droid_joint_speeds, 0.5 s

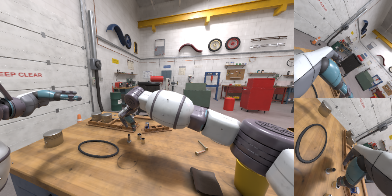R joints 127 4 -79 82 65 -68 8, 787 297 106, 32 -13 -94, 39 92 0, 31, tips 21 22 154, 22 94 155, 9 54 93. L joints 57 40 39 138 47 -86 97, 599 481 327, 85 -52 -9, -52 -86 1, 119, tips 21 13 152, 30 -130 154, 6 -130 154. Torso joints 303. Camera 261 26 408, 94 28 -19, 28 -96 0

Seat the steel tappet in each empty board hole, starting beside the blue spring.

[-0.05, -0.02, -0.03, 0.01, -0.06, 0.03, 0.03, 0.82, 0.000, 0.015, 0.000, 0.002, -0.012, 0.000, 0.000, 0.000, 0.000, 0.00, 0.00, 0.00, 0.00, 0.00, 0.00, 0.00, 0.00, 0.000, 0.000, 0.000, 0.000, 0.000, 0.000, 0.000, 0.000, 0.000, 0.000]
